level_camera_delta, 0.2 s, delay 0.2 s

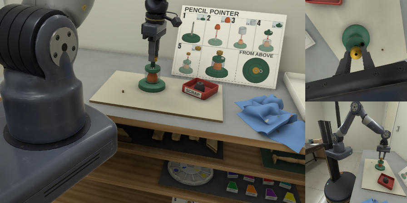R 20 323 939, 0 100 0, -35 0 -94, 27. Base. Camera 451, 3 47 88, 100 -5 0

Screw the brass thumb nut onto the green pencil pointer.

R500501499499602499473 B500500500
